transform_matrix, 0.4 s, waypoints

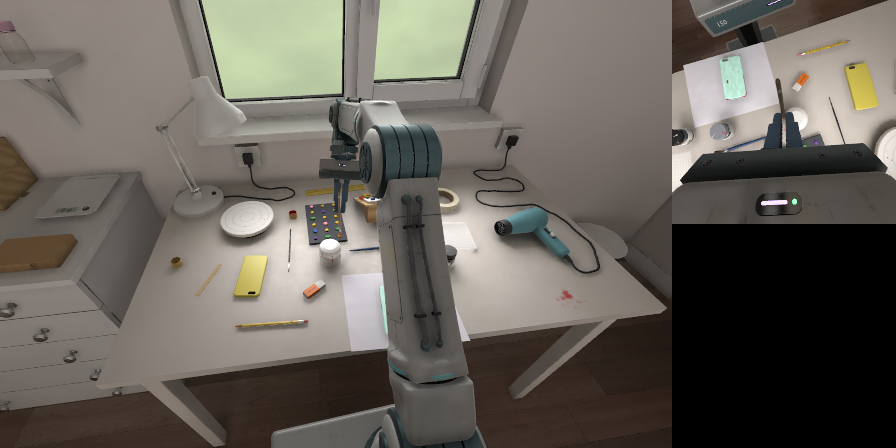R 580 9 940, -49 17 -85, 31 95 1, 5. Base. Head -11 42. Camera 5 134 1421, 72 -14 -67, -20 -98 0
matrix: -0.813 0.307 -0.495 0.580 0.258 0.952 0.166 0.009 0.522 0.007 -0.853 0.940; gripper: 0.005
base: 0.000 0.000 0.000
head: -0.197 0.740

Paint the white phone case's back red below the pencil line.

matrix: -0.874 -0.199 -0.443 0.520 -0.181 0.980 -0.083 -0.025 0.451 0.008 -0.893 0.927; gripper: 0.000
